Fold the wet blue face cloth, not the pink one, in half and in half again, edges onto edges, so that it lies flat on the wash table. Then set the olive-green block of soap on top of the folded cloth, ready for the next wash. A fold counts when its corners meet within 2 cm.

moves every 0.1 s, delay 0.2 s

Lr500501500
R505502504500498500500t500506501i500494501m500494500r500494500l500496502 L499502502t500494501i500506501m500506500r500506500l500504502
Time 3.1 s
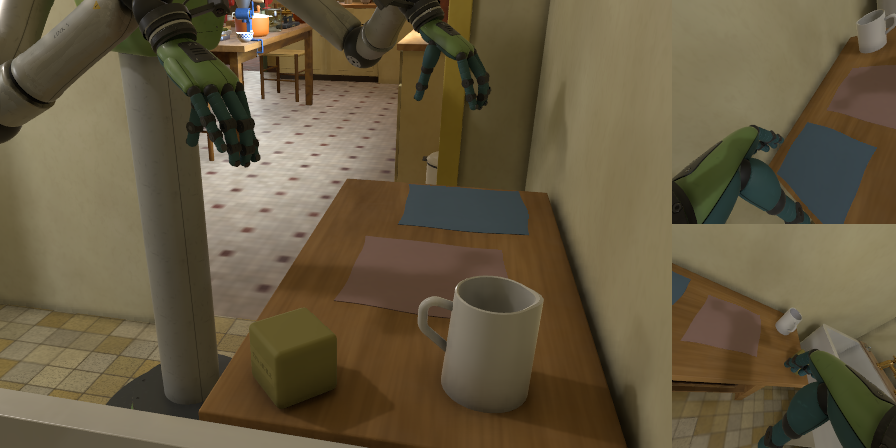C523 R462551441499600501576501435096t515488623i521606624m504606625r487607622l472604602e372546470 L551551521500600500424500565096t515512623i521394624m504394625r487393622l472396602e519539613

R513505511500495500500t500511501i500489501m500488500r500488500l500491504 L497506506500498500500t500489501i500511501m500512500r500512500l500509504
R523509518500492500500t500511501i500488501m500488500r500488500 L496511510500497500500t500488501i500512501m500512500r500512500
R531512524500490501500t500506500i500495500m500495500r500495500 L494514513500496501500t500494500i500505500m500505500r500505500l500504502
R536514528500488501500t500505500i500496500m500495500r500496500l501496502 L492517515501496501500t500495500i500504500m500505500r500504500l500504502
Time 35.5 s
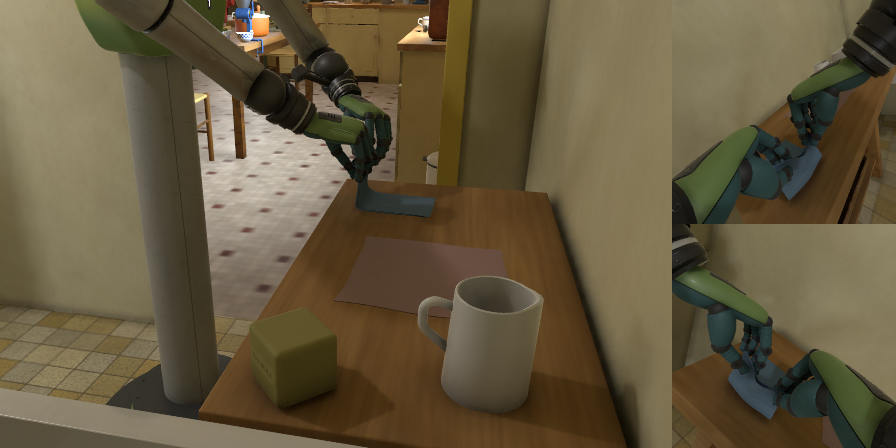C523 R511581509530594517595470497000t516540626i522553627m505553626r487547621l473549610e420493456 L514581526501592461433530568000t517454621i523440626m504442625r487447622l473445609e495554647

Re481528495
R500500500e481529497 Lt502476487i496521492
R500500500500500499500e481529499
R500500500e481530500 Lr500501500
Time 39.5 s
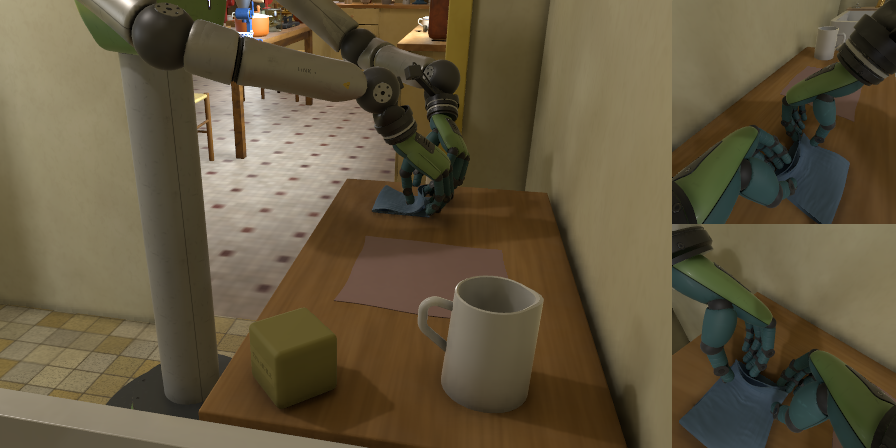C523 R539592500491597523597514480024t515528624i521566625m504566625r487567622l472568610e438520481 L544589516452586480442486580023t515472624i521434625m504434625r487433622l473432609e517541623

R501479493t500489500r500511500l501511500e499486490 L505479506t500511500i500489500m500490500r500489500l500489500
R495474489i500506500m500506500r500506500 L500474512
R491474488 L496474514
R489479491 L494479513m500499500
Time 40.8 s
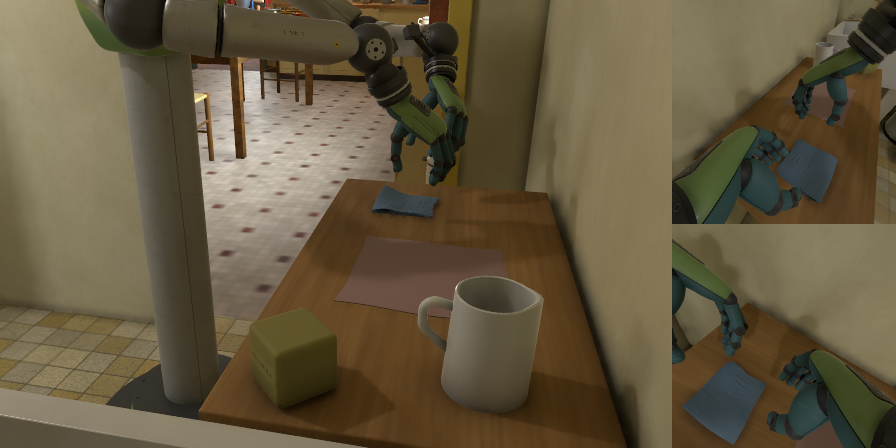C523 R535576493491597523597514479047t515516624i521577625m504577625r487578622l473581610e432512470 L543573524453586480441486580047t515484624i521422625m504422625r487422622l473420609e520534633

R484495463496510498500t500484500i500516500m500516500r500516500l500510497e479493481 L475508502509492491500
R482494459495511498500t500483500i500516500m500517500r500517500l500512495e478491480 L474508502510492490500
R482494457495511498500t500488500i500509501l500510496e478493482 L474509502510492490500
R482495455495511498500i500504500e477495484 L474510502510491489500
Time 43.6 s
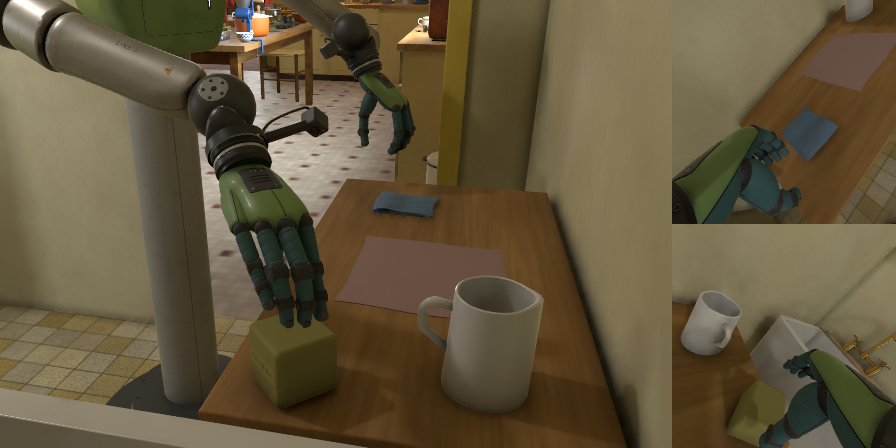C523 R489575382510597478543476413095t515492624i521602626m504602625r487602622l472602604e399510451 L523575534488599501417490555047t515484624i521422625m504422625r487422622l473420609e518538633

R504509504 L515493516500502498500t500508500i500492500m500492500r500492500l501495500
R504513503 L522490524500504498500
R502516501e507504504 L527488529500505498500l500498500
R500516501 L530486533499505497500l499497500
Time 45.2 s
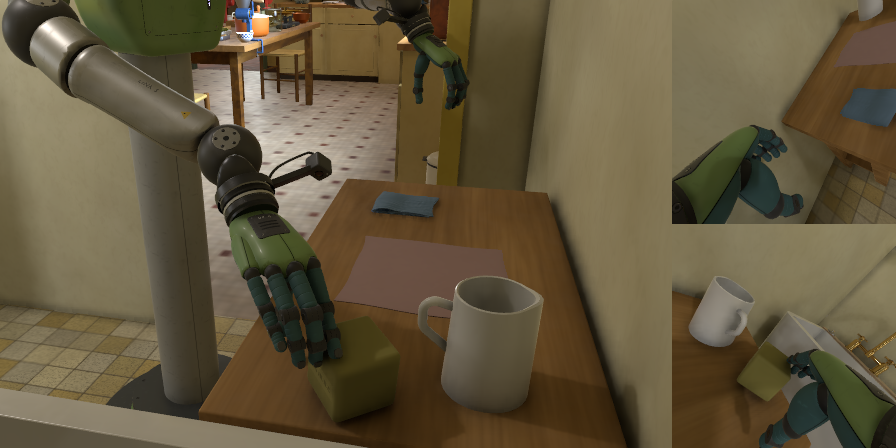C523 R491587383514595474542470414096t515492624i520614621m504602625r487602622l472602604e405517456 L554561568500600500427500568063t515492624i521415625m504415625r487414622l472412609e517508668

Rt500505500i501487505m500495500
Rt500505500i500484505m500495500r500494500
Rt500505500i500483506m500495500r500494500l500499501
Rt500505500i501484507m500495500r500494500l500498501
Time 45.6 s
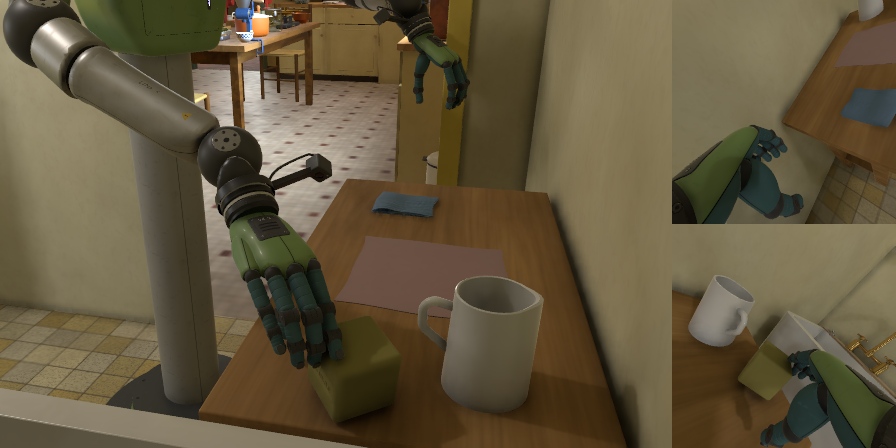C523 R491587382514596474542470414095t515497624i521617619m504597625r487598621l472598606e405517456 L555561568500600500427500568063t515492624i521415625m504415625r487414622l472412609e518509668

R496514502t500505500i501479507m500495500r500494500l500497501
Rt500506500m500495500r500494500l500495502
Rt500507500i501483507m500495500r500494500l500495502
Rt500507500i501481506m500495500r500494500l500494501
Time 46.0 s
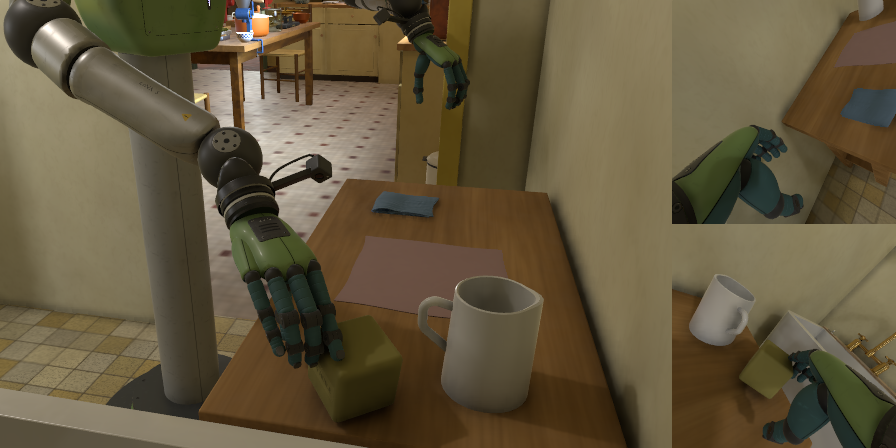C523 R491587383514596474542471414085t515504624i520617619m504591625r487590621l473594607e405517456 L555561568500600500427500568063t515492624i521415625m504415625r487414622l472412609e518509668

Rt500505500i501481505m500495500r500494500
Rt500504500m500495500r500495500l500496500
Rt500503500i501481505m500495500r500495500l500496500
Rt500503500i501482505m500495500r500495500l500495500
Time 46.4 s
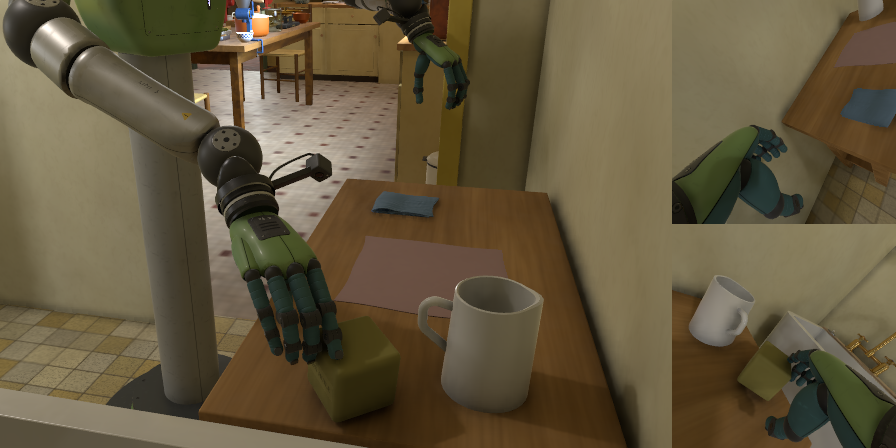C523 R491587383514595474542470414072t515511624i520612620m504584625r487583621l473586609e405517456 L555561568500600500427500568063t515492624i521415625m504415625r487414622l472412609e518509668

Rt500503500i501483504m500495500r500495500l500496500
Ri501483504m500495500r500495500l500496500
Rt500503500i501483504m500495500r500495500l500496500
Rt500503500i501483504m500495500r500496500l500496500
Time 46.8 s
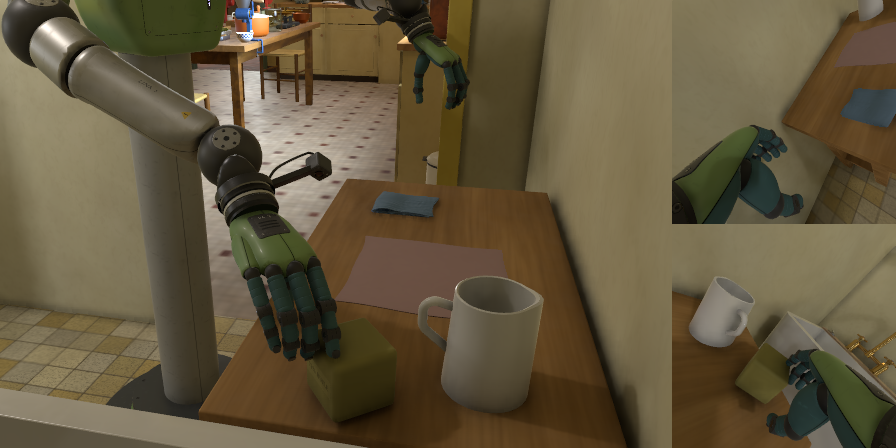C523 R491587383514595474542470414063t515515624i520607622m504578625r487577621l473581609e405517455 L555561568500600500427500568063t515492624i521415625m504415625r487414622l472412609e518509668

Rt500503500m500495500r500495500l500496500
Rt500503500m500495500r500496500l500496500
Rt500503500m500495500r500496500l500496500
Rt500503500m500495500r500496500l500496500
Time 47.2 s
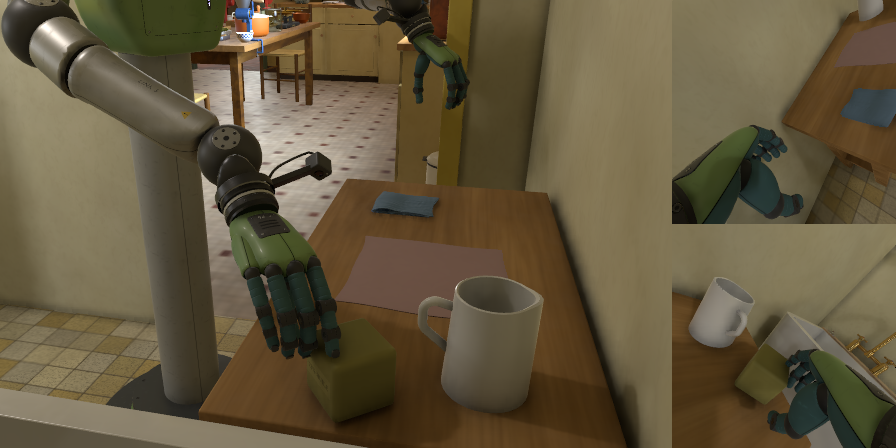C523 R491587383514595474542470414057t515518624i520606622m504572625r487571621l473575609e405517455 L555561568500600500427500568063t515492624i521415625m504415625r487414622l472412609e518509668

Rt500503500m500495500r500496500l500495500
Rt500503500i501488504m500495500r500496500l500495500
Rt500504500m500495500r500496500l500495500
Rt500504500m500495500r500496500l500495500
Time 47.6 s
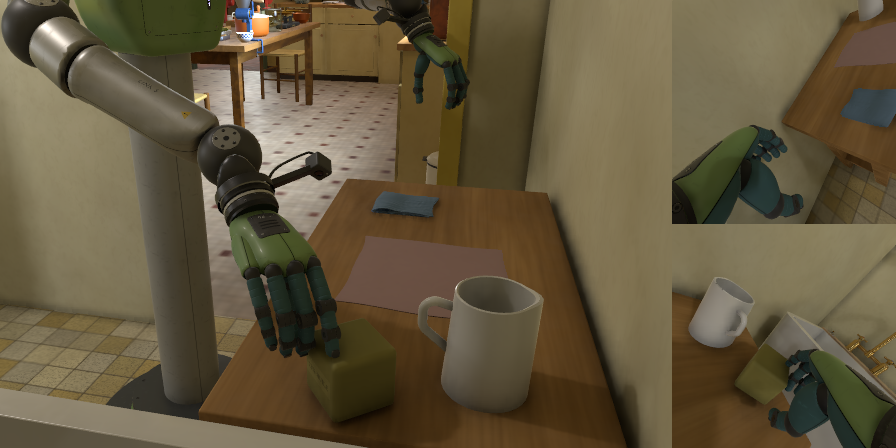C523 R491586383514595474542470414050t515521624i520606622m504565625r487566621l473570609e405517455 L555561568500600500427500568063t515492624i521415625m504415625r487414622l472412609e518509668

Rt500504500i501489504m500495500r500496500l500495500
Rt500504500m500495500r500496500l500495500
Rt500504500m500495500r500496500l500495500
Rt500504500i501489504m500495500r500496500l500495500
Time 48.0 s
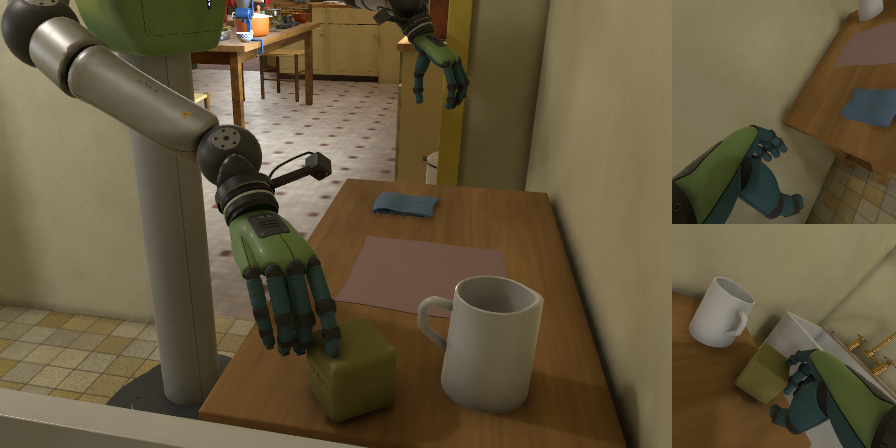C523 R491587383514595474542470414043t515526625i520608622m504559625r487561621l472563609e405517455 L555561568500600500427500568063t515492624i521415625m504415625r487414622l472412609e518509668

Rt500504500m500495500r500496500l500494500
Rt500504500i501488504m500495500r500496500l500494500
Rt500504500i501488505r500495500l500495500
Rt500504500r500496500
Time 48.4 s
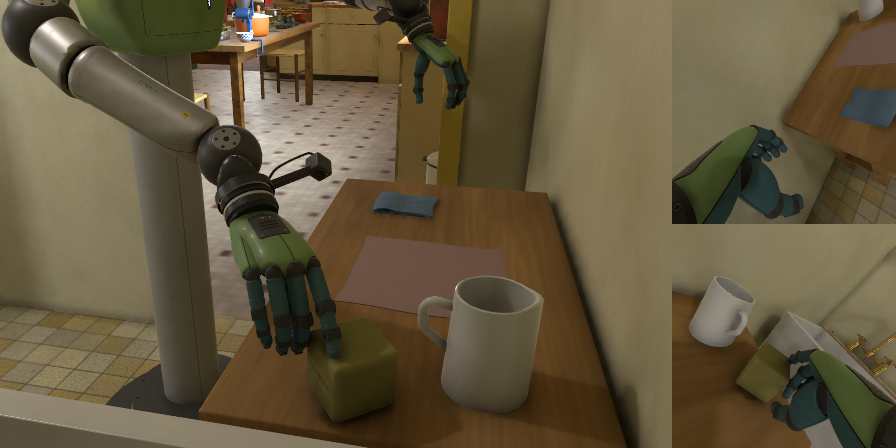C523 R491587383514595474542470414037t515530625i520612621m504553626r487556621l472557609e405517456 L555561568500600500427500568063t515492624i521415625m504415625r487414622l472412609e518509668

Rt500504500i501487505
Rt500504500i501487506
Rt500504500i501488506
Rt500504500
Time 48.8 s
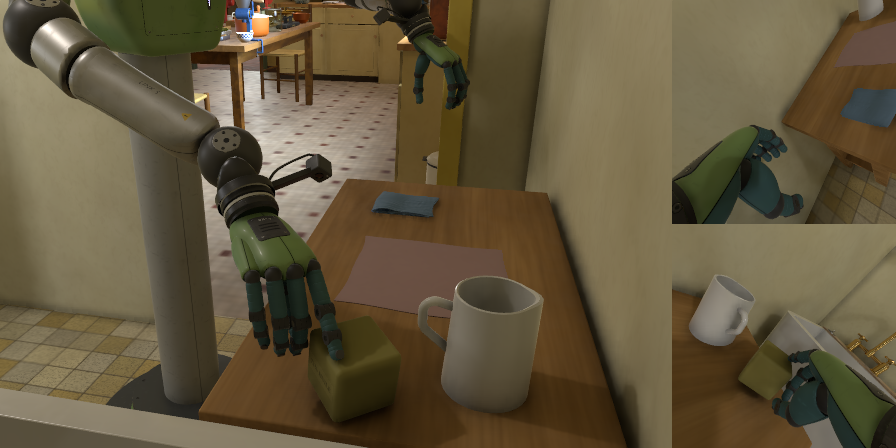C523 R491587383514596474542471414034t515535625i520617619m504550626r487551621l472553609e405517456 L555561568500600500427500568063t515492624i521415625m504415625r487414622l472412609e518509668

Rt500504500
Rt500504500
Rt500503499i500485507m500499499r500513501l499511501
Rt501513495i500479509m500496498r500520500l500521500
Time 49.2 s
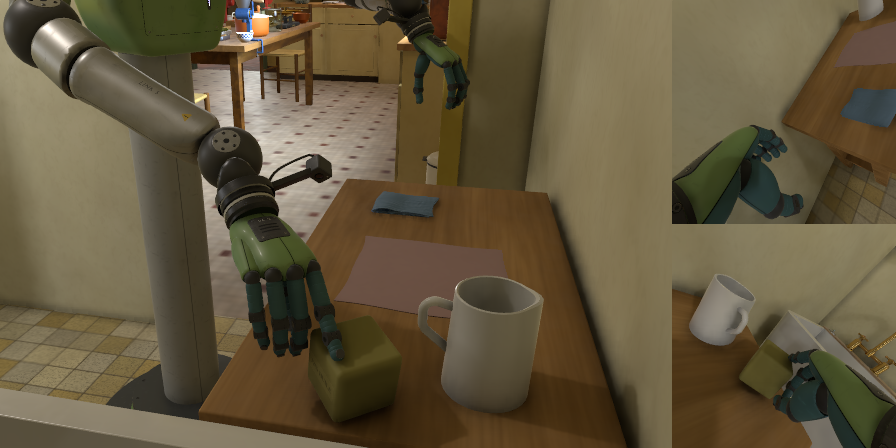C523 R491587383514596474542471414030t515540625i521619618m504550626r487551621l472553609e405517456 L555561568500600500427500568063t515492624i521415625m504415625r487414622l472412609e518509668

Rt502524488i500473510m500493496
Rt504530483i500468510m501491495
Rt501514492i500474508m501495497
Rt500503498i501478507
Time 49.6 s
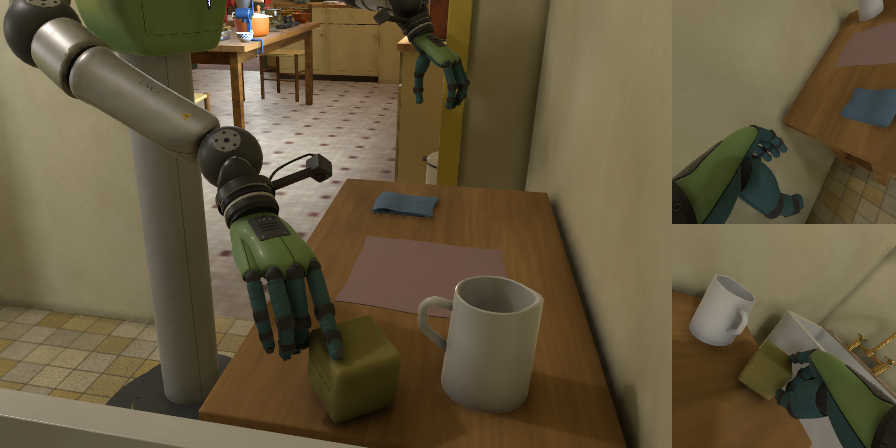C523 R491587383514596474542470414009t517556618i520614621m504546623r487570621l472572610e405517456 L555561568500600500427500568063t515492624i521415625m504415625r487414622l472412609e518509668

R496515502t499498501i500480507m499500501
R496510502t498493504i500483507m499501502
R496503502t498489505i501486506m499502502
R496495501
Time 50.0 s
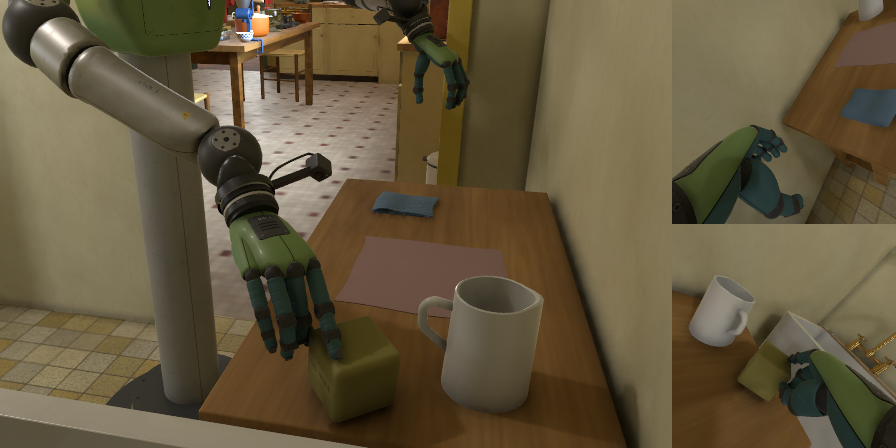C523 R491587383514596474542471414008t518556618i520614621m505544623r487571621l472574609e405517455 L555561568500600500427500568063t515492624i521415625m504415625r487414622l472412609e518509668

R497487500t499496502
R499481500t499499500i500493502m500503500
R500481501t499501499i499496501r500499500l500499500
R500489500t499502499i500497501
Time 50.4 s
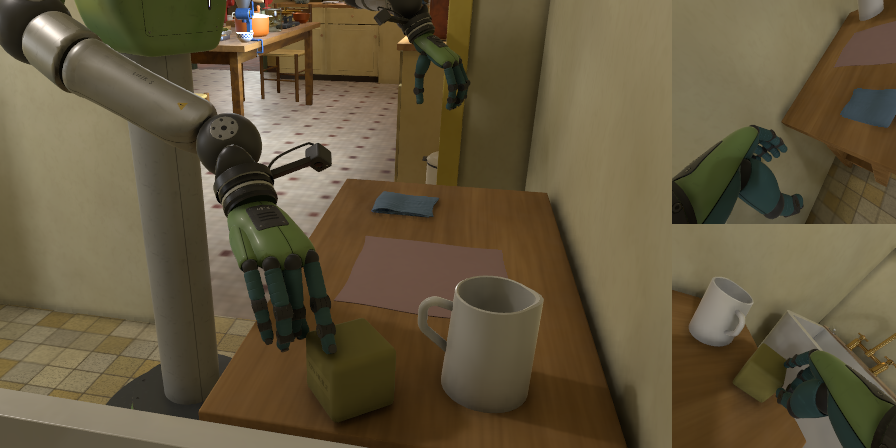C523 R490582383511597477543475413009t517549622i521601626m504545624r487571621l472574609e402513453 L555561567500600500427500568063t515492624i521415625m504415625r487414622l472412609e518509668

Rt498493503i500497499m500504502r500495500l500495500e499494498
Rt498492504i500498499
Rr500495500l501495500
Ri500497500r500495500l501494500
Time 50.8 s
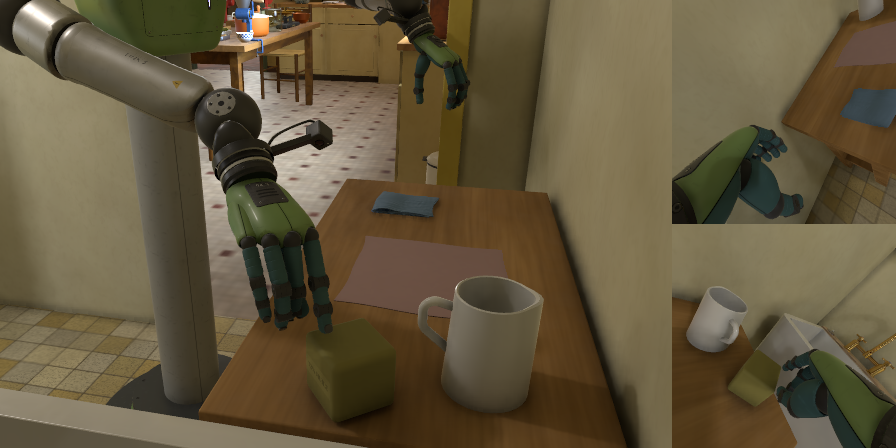C523 R490578383510597478543476413008t517549622i521596626m504548624r487568621l472570609e401511452 L555561567500600500427500568063t515492624i521415625m504415625r487414622l472412609e518509668

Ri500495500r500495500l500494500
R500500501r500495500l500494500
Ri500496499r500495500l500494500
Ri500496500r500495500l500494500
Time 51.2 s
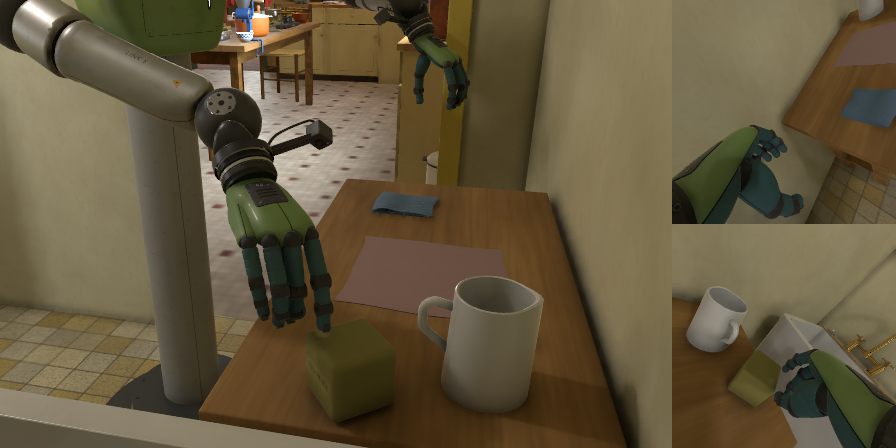C523 R490578383510597478543476413013t516544624i521592626m504550625r487562621l472563609e401511452 L555561567500600500427500568063t515492624i521415625m504415625r487414622l472412609e518509668

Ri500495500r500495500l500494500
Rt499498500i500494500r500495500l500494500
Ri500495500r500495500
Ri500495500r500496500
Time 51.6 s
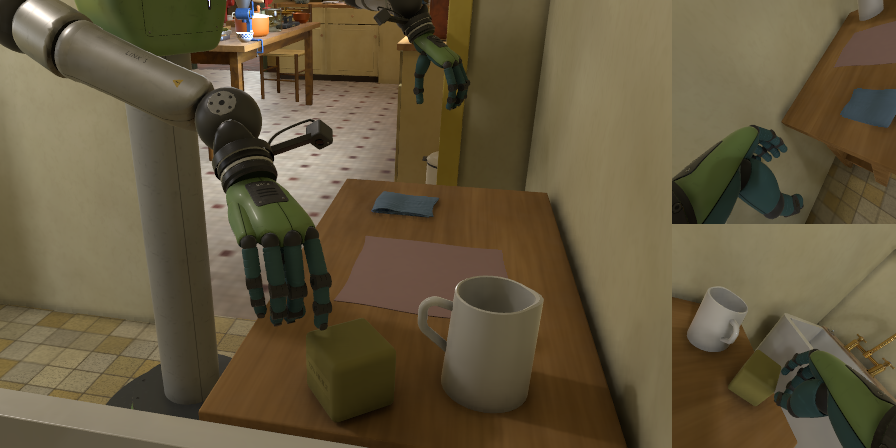C523 R490578383510597478543476413010t516544624i521587625m504550625r487556622l472556610e401511452 L555561567500600500427500568063t515492624i521415625m504415625r487414622l472412609e518509668

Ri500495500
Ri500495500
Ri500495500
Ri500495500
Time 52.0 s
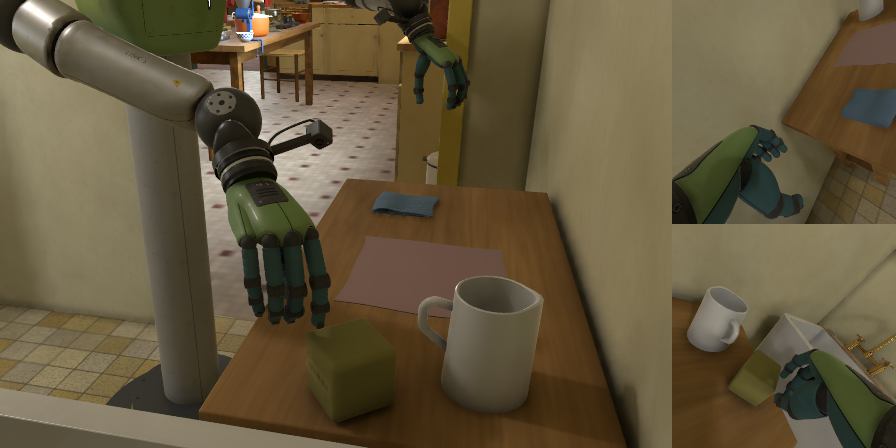C523 R490578383510597478543476413008t516542624i521580625m504550625r487551622l472553610e401511452 L555561567500600500427500568063t515492624i521415625m504415625r487414622l472412609e518509668

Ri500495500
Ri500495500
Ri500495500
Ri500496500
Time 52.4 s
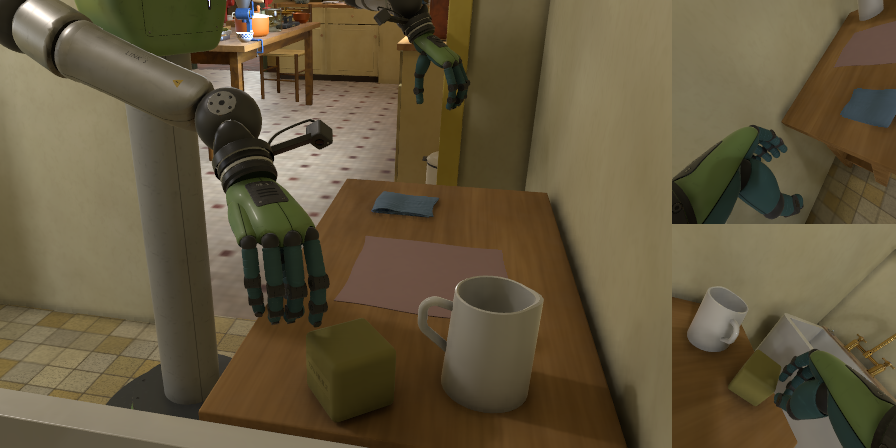C523 R490578383510597478543476413005t515542624i521574625m504550625r487551622l472553610e401511452 L555561567500600500427500568063t515492624i521415625m504415625r487414622l472412609e518509668

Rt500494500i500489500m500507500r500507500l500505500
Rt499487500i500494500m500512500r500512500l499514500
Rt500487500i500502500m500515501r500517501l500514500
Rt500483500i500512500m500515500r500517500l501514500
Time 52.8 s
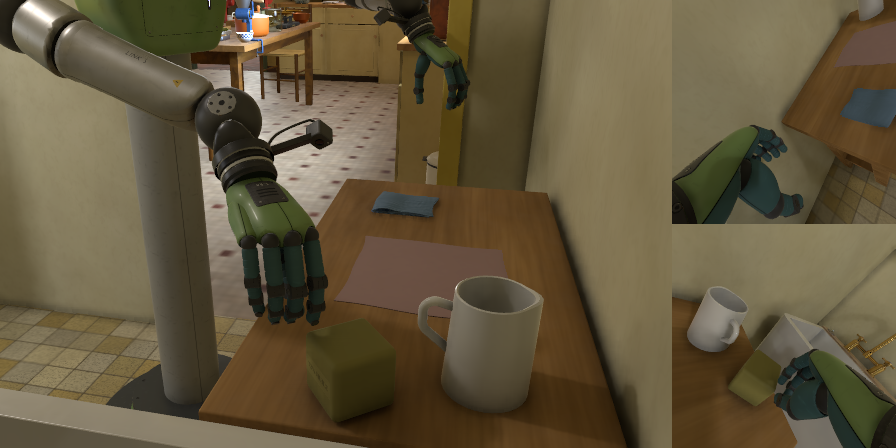C523 R490578383510597478543476413006t515539624i521565625m504554625r487555621l472555610e401511452 L555561567500600500427500568063t515492624i521415625m504415625r487414622l472412609e518509668

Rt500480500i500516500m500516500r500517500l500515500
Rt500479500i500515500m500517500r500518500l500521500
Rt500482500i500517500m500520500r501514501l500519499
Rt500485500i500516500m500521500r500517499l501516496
